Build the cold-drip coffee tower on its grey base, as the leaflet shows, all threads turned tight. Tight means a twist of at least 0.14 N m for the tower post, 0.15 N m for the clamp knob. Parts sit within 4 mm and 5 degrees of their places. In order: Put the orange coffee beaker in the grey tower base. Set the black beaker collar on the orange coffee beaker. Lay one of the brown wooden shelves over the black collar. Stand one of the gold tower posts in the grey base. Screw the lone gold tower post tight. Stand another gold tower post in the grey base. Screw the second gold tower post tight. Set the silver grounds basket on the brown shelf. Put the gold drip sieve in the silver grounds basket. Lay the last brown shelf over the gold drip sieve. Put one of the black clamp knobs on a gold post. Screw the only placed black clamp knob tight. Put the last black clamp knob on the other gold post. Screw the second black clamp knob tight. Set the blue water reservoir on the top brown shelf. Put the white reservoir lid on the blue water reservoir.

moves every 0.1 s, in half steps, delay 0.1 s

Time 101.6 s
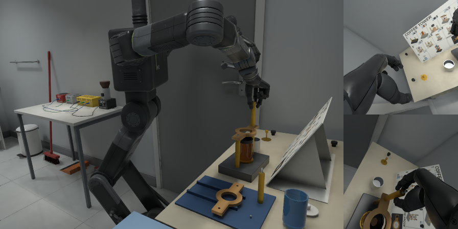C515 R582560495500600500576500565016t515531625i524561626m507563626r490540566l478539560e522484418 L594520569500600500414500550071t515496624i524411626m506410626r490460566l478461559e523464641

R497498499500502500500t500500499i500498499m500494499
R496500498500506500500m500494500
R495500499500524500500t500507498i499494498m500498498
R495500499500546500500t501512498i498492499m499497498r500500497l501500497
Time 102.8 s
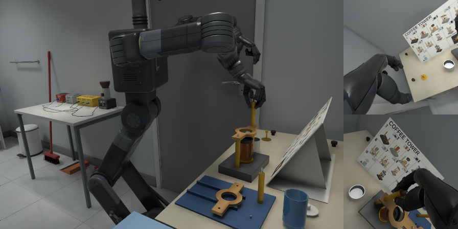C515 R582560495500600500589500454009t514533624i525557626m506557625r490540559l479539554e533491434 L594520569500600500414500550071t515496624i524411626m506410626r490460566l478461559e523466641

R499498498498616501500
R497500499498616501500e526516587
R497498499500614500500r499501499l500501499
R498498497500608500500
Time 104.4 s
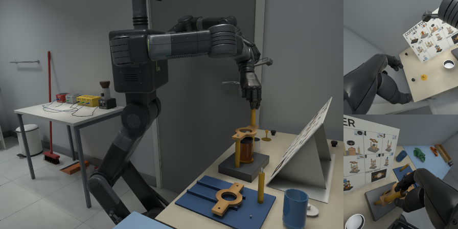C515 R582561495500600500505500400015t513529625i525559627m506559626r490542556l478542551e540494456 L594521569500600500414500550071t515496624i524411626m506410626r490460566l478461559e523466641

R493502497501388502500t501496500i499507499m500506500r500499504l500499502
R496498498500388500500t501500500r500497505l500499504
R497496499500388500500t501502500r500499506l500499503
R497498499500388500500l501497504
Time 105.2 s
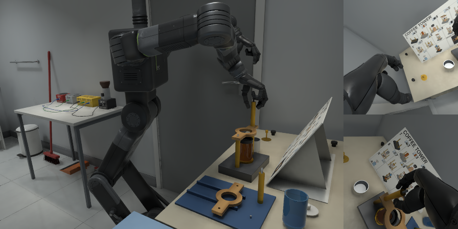C515 R582560495500600499600500496024t515527624i524566626m506566626r490540565l479538558e529484427 L594520569500600500414500550071t515496624i524411626m506410626r490460566l478461559e523464641

R498498497503410501500l500500501
R501496497502428499500
R502498499502458499500
R502496499502482499500
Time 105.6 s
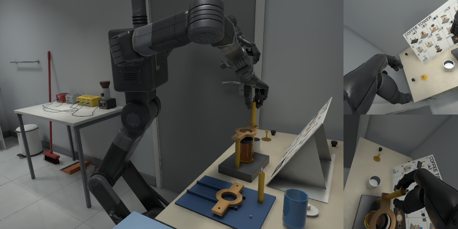C515 R581560495500600499585501553024t515527624i524566626m506566626r490540566l479539559e523483419 L594520569500600500414500550071t515496624i524411626m506410626r490460566l478461559e523464641

hold
hold
Rt500501500i500498500m500498500
Rt500505500i500494500m500494500
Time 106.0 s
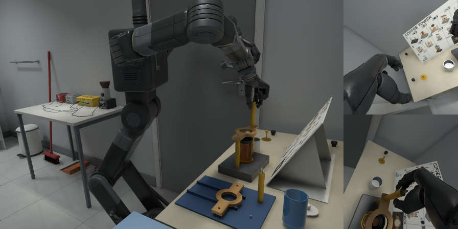C515 R582560495500600500580500560024t515527624i524566626m506566626r490540566l479539559e522482419 L594520569500600500414500550071t515496624i524411626m506410626r490460566l478461559e523464641

R497498499500502500500
Rt500504500i500494500m500494500
R497498499500502500500t500504500i500494500m500494500
R496498498500506500500t500499500i500499500m500494500
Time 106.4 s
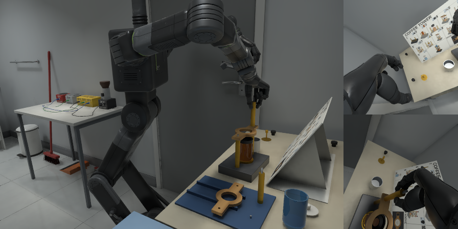C515 R582560495500600500580500559013t515532624i524560626m506560626r490540566l479539559e523482419 L594520569500600500414500550071t515496624i524411626m506410626r490460566l478461559e523464641

R496498498500524500500t501504499i499497499m500498499
R496500498500546500500t501510497i499495498m499497497r500500498l500501498
R496498498500574500500t501514496i498492497m499494496r500500497l501500497e520504525
R496498498500594500500t502512496r500500497l501501497
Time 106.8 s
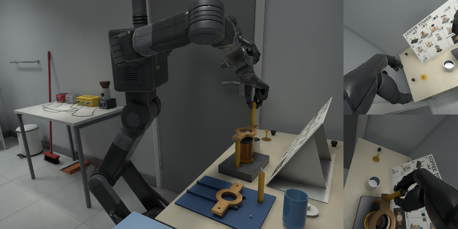C515 R582560495500600500590500543011t515533624i524559626m506559625r490540565l478539558e523483419 L594520569500600500414500550071t515496624i524411626m506410626r490460566l478461559e523464641

R499498498499608498500r500500497l501501497
R499498498501612497500t502510497r500500497e547508575
R499496498499614498500r500500497l500500498
R499496498500614500500
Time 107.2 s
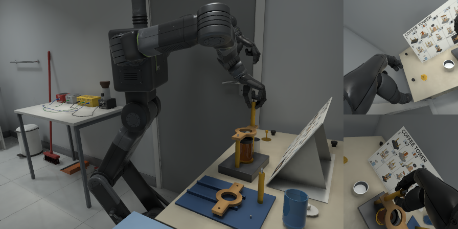C515 R582560495500600500597500475010t515533624i524558626m506558625r490540561l479540555e530485429 L594520569500600500414500550071t515496624i524411626m506410626r490460566l478461559e523464641

R499496498500614500500t502512496m500496498r500501497l500500498e540520590
R498496497500614500500
R498496497500614500500
R498496497500616500500r500501498l500501499e523528582
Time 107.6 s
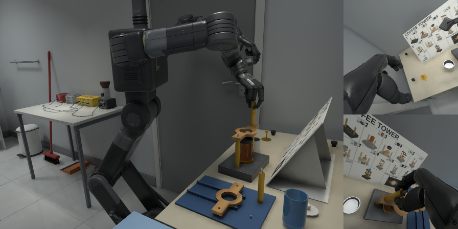C515 R582560495500600500554500416010t514533624i524558626m506557625r490541558l479540553e537488445 L594520569500600500414500550071t515496624i524411626m506410626r490460566l478461559e523464641

R499496498500616500500e517544571
R498496497500610500500
R496496498501578502500r499501499l500501499
hold
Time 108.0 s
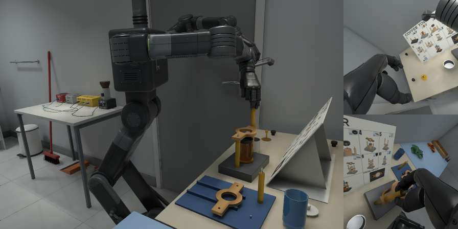C515 R582560495500600500484500401010t514533624i524558625m506558625r490542556l478541552e540497458 L594520569500600500414500550071t515496624i524411626m506410626r490460566l478461559e523464641

hold
hold
R498496497500498500500t502510497i499495498m500497498
R498496497500494500500t501504499i500498499m500499499
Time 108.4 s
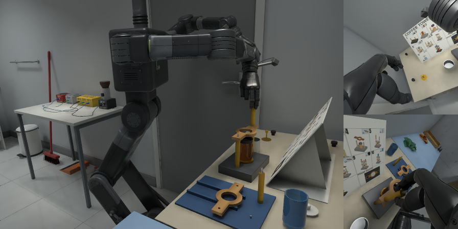C515 R582560495500600500476500403010t514533624i524558626m506558625r490543556l478542551e541498460 L594520569500600500414500550071t515496624i524411626m506410626r490460566l478461559e523464641

R498496497500482500500t500499500i500501500m500501500
R498498497500466500500t500499500i500501500m500501500
R499498498500436500500t500499500i500502500m500502500e496460474 Le500500500
R497498499502408499500t500499500i500503500m500503500e491442461
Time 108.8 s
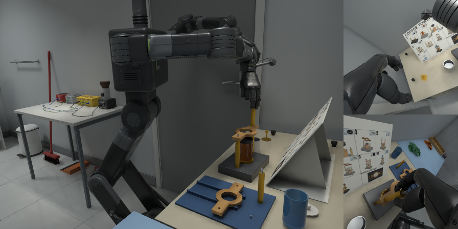C515 R582560495500600500491500400014t514530624i524559625m506559625r490543556l478542551e540498458 L594520569500600500414500550071t515496624i524411626m506410626r490460566l478461559e523464641

R496496498500390500500t500496500i500506500m500506500r500500501l500500501
R495498499500386500500t500496500i500506500r500500503l500498504
R497496499500388500500m500504500r500499504l500499503
R499498498500386500500t501500500r500498506l501498505
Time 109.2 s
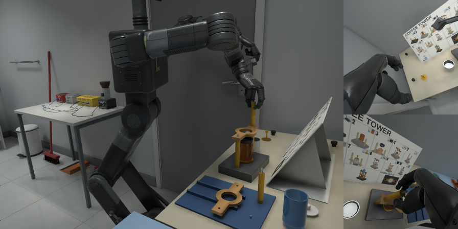C515 R582560495500600500549500413022t514527624i524565625m506564625r490542557l478541552e538488449 L594520569500600500414500550071t515496624i524411626m506410626r490460566l478461559e523465641

R499498498500386500500r500499504l500500503
R497498499500388500500r500501503l501500502e457490409
R497498499503388501500r500500502l501500502
R496498498503388501500r500500502e453488425
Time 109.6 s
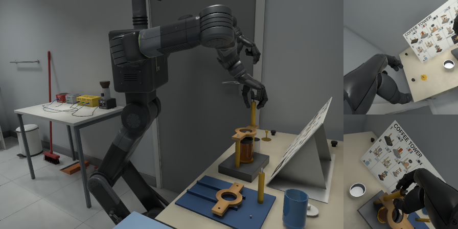C515 R582560495500600499598500479024t515527624i524566625m506566625r490541563l478540557e532486432 L594520569500600500414500550071t515496624i524411626m506410626r490460566l478461559e523465641

R498500497502396499500
R498498497502404499500r500500501l500500501
R501496497502428499500r500499501
R502496499502462499500l500499501
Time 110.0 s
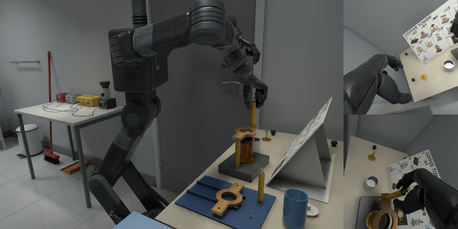C515 R581560495500600499589500545024t515527624i524566625m506566625r490541565l478540559e524483420 L594520569500600500414500550071t515496624i524411626m506410626r490460566l478461559e523464641

R500498500
hold
hold
Rt500502500i500497500m500498500
Rt500504500i500495500m500496500
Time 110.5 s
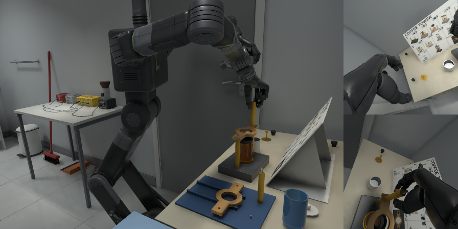C515 R582560495500600500584500554024t515527624i524566625m506566625r490540566l478539560e523483419 L594520569500600500414500550071t515496624i524411626m506410626r490460566l478461559e523464641

Rt500504500i500495500
Rt500504500i500494500m500496500
Rt500504500i500494500m500496500
R496498498500506500500t500504500i500494499m500496500
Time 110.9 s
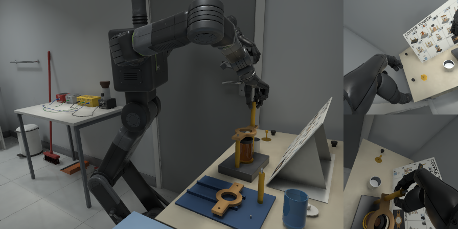C515 R582560495500600500585500553015t515531624i524561626m506562625r490540566l478539560e523483419 L594520569500600500414500550071t515496624i524411626m506410626r490460566l478461559e523464641

R496498498500524500500t500499500i499500499m500496500
R496498498500548500500m500496500e512502516
R497498499500576500500t500505499i499495499m500499499
R497498499500598500500t501511498i499492499m500497498r500500498l501501498
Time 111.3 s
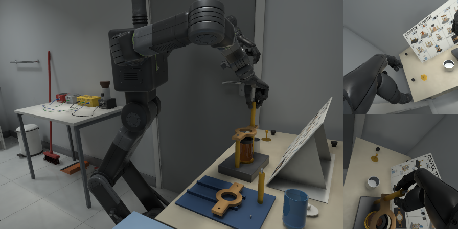C515 R582560495500600500591500541013t515531625i524560625m506558626r490540566l478539560e524484420 L594520569500600500414500550071t515496624i524411626m506410626r490460566l478461559e523464641

R497498499502610499500t501514496i498490498m500495497r500500497e545508568
R497498499500614500500r500500497l501501497
R499498498499614498500t503513496r500500497
R499498498498614501500t504513496r500500497l500500498e544516593
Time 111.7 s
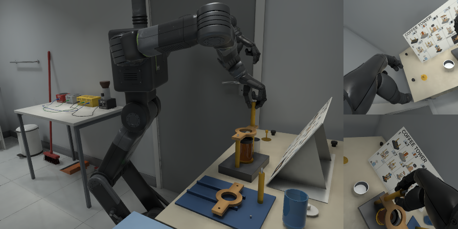C515 R582560495500600501597500475010t513533624i524558626m506558625r490540563l479540557e531485431 L594520569500600500414500550071t515496624i524411626m506410626r490460566l478461559e523464641

R498498497500616500500r500500497l500500498
R496498498500616500500
R496498498498616501500m500496498r500501497l500501498
R497498499498614501500e521532578
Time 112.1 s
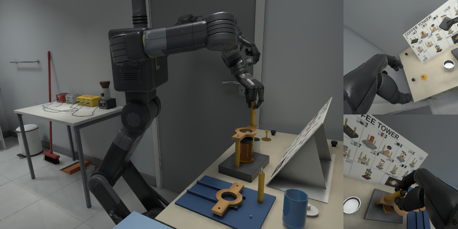C515 R582560495501600501554500416010t513533624i524557626m506557625r490540560l479540555e538490446 L594520569500600500414500550071t515496624i524411626m506410626r490460566l478461559e523464641

R499498498500614500500t505514496r500501498l500501498e514544566
R498498497500606500500e510534559
R496498498501572502500 Le499506505
R498496497500534500500i499492497r500501499l500501499
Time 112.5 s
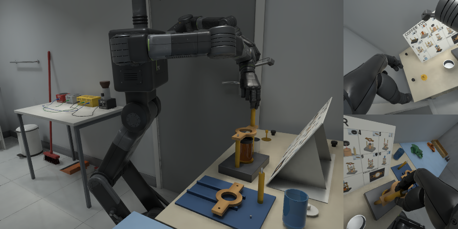C515 R582560495500600500483500401010t514533624i524558626m506558625r490541557l478541552e540497459 L594520569500600500414500550071t515496624i524411626m506410626r490460566l478461559e523464641

hold
hold
R498498497m500497499r500501499
R499498498500498500500t502507498i499496499m500499500
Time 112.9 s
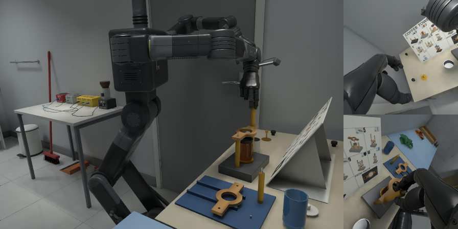C515 R582560495500600500469500405010t514533625i525557626m506557624r490542556l478542551e541499461 L594520569500600500414500550071t515496624i524411626m506410626r490460566l478461559e523464641

R499498498500496500500t499500500i499500500m499500500r500499500
R499498498500488500500t500499500i500501500m500501500r500499501
R498498501500476500500t500499500i500502500m500502500
R498500501500450500500t501498500i500502500m501502500
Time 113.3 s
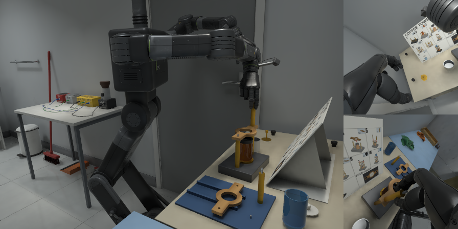C515 R582560495500600499473499404013t514531625i524559626m506559625r490542557l478542551e541498461 L594520569500600500414500550071t515496624i524411626m506410626r490460566l478461559e523464641

R496498500500416500500t501497500i500503500m500503500e494486459
R497498499500392500500t501496500i500507500m500507500r500499502l501498502
R495496499502382499500t500498500i500506499m500507500r500499506l500499503
R496498498500380500500i499504499m500503500l501498505
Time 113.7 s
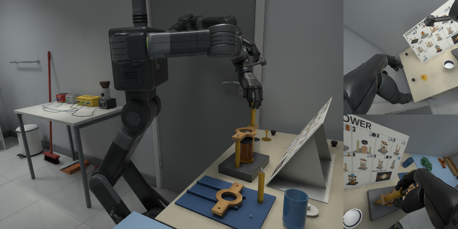C515 R582560495500600499528499404022t515527625i524564626m506564625r490541558l478541553e540496454 L594520569500600500414500550071t515496624i524411626m506410626r490460566l478461559e523464641

R493498497500380500500l500499503e471470417
R496498498500380500500r500500502l500500503
R495498496501380502500r500500502l500500502e454478404
R498494497500380500500i500499500r500500502
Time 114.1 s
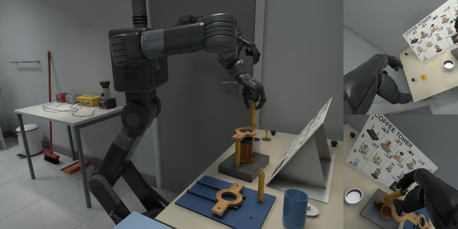C515 R581561495500600500588500453024t514527625i524567625m506566625r490540563l478540557e535490437 L594520569500600500414500550071t515496624i524411626m506410626r490460566l478461559e523465641

R497496495500380500500r500500502l500500501e447486415
R498498497500388500500l500500501
R500498496503400501500e461484451
R501498497503410501500l501499501
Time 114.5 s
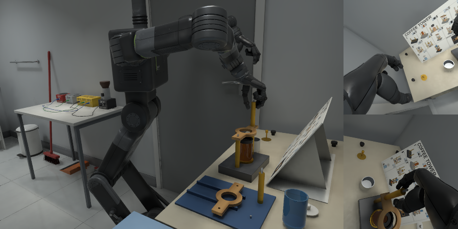C515 R581560495500600499596501527024t514527625i524566625m506566625r490540566l478540559e526487422 L594520569500600500414500550071t515496624i524411626m506410626r490460566l478461559e523465641

R502496496503436501500
R501496497502468499500
hold
hold
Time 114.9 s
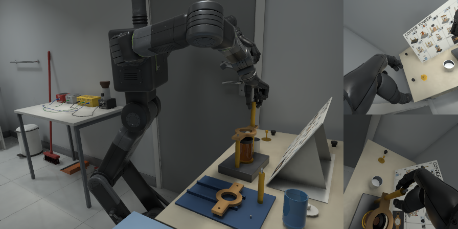C515 R581560495500600499580500560024t514527625i524566625m506566625r490540566l479539559e522485417 L595520569500600500414500550071t515496624i524411626m506410626r490460566l478461559e523465641

Rt501503499
Rt501506499i500496500m500496500
Rt500506500
R499498498500502500500i500495500m500496500
Rt500503500i500501500m500496500
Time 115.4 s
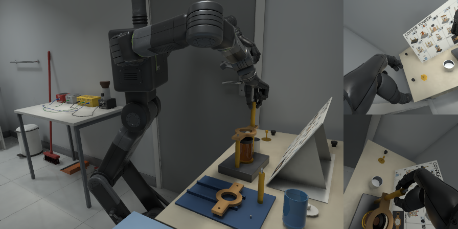C515 R581560495500600500580500559015t515533624i524563625m506563625r490540566l479539559e522485417 L594520569500600500414500550071t515496624i524411626m506410626r490460566l478461559e523465641

R496498498500506500500t500504500i500501500m500496500
R496498498500524500500t500501500i500499500m500501500
R496500500500548500500t501509497i499493499m500497498r500500499l500500499
R497500502500582500500t502518493i498489497m500491496r500500497l500500497e522532522
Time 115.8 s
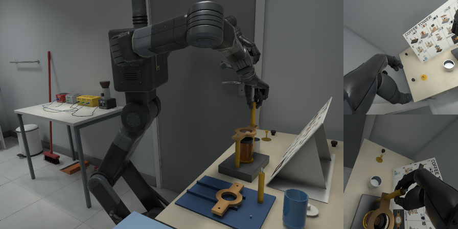C515 R581560494500600499586500551013t515534625i524563626m506562625r490540566l479539559e522485417 L594520569500600500414500550071t515496624i524411626m506410626r490460566l478461559e523465641

R497498502502608499500t503521491i498488496m500489495
R498498501502624499500t504522491i498487495m499489495r500500497l501501497
R498496501499626498500m499489495r500500497
R501496502499628498500l501501498e557514603
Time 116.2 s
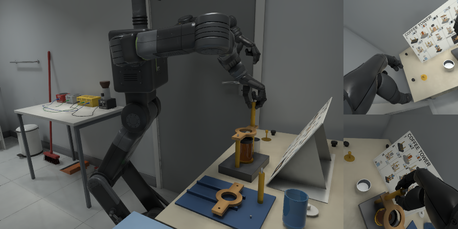C515 R581560495500600501599500485009t514536624i524561625m506560624r490540562l479540556e528491424 L594520569500600500414500550071t515496624i524411626m506410626r490460566l478461559e523465641

R500496500498624501500r500500497l500500498e548506604
R500496500500602500500
R499496498498582501500r499501497l500500498e525510569
R499496498500566500500
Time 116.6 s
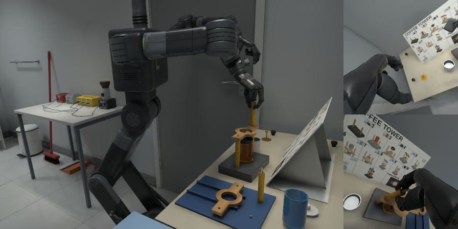C515 R581560495500600500563500422009t514536624i524560625m506559624r491540559l479540553e536494442 L594520569500600500414500550071t515496624i524411626m506410626r490460566l478461559e523465641

R501496497500562500500
R501496497500560500500t505520492i498490496m500492496r500501498l500501499e513498548
R501496497500560500500t506523490i498489496m500491496e512488551
R501496497500562500500r500501499l500501499
